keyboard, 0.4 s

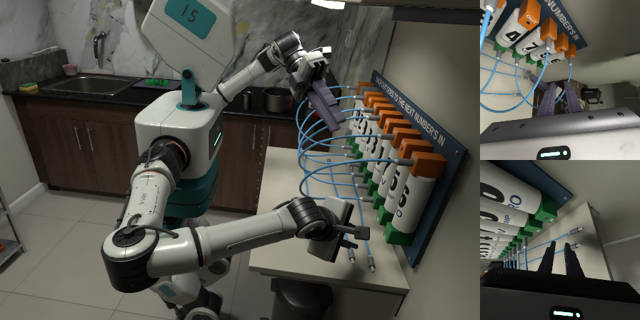R 301 510 549, 65 61 46, -34 77 -54, 23. L 235 251 652, 40 53 -75, 7 -83 -55, 23. Base. Camera 582, 2 48 88, 100 -4 0

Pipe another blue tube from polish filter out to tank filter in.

R> a18 f10 s12 i2 e7 j12 L> a60 f38 w89 i13 q5 j13
